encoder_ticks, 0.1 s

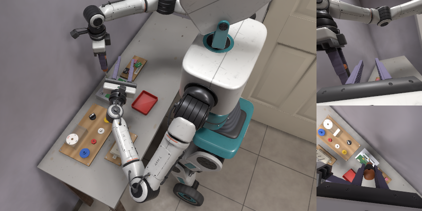R joints 96 -10 -83 50 89 -96 23, 527 83 993, 5 1 -100, 60 -80 2, 33. L joints 9 49 -26 122 -55 28 -85, 431 46 1019, 37 -93 5, -91 -37 -20, 46. Torso joints 349. Base. Camera -59 656 1887, 25 -47 -85, -88 -47 -1
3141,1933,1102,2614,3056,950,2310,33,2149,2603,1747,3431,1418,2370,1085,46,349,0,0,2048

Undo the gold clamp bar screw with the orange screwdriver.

3153,1935,1086,2614,3077,957,2645,0,2153,2607,1746,3435,1417,2367,1092,46,346,0,0,2048
